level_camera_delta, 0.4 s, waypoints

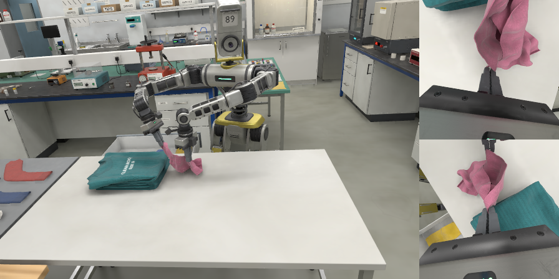R -285 619 1323, 35 92 -17, -41 -1 -91, 2. L -152 663 1228, 0 100 0, 52 0 85, 1. Base. Camera 1571, -4 42 91, 100 8 0

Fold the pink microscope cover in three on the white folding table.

R511469510505511508498 L526435494500517499499 B500500500
